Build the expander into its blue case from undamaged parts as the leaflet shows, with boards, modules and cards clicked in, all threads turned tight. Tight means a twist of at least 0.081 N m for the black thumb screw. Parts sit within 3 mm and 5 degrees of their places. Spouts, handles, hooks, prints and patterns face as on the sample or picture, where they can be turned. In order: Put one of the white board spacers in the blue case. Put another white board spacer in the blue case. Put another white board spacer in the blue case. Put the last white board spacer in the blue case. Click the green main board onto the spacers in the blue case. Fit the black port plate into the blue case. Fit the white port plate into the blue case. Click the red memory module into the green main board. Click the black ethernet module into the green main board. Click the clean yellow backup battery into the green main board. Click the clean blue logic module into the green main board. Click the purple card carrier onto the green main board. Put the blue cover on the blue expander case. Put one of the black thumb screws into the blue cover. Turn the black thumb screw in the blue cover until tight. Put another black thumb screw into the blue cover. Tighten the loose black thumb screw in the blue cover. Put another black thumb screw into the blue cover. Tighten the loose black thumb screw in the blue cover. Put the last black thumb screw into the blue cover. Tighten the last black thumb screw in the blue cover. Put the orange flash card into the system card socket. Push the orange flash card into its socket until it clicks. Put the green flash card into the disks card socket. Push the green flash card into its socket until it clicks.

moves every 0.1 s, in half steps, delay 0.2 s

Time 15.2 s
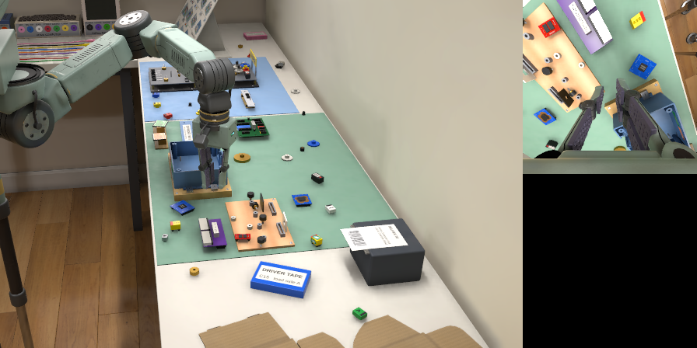C529 R484684564499600500401499512021e432621641

R533516455499452498500e537512460
R518508478499474498500e520518484
hold
hold
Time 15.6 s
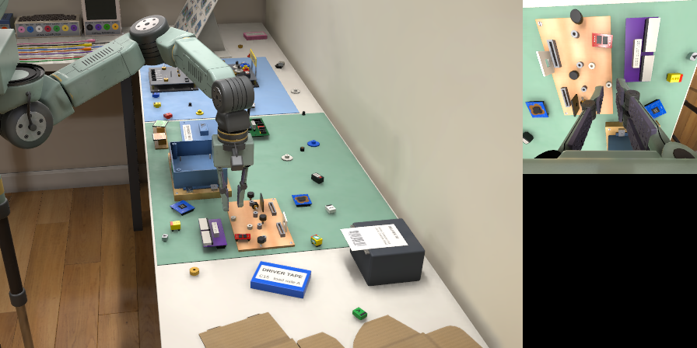C529 R490687556500600500402500482021e440622631

hold
R500502500
hold
hold
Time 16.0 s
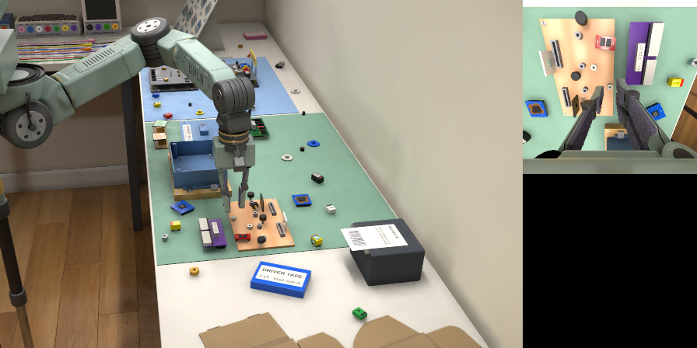C529 R490687556500600500402500482021e440622631

hold
R500524500
R500544500501498502500
R500544500
R500530500500500500500
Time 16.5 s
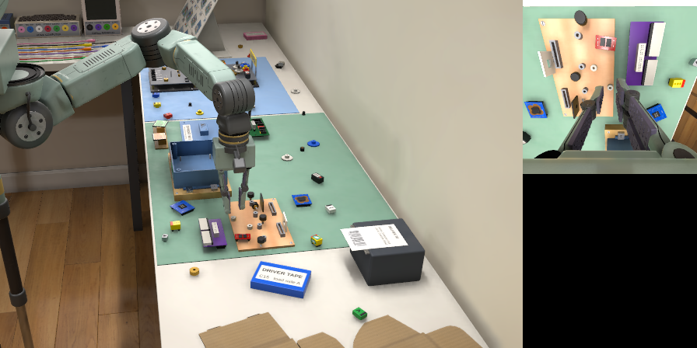C529 R490690556500600500402500481021e441624631

R500514500
hold
hold
R500500500500500500488
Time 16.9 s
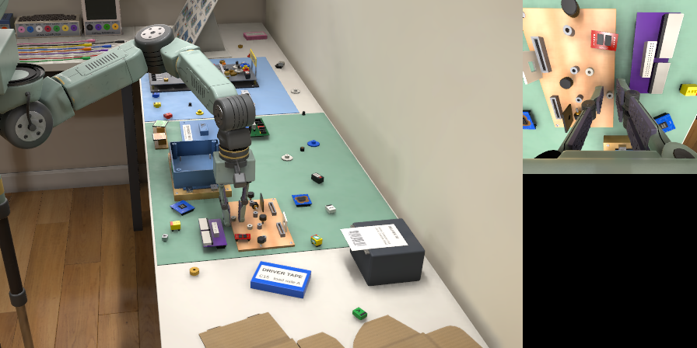C529 R490696556500600500402500481021e442626631

hold
hold
hold
hold
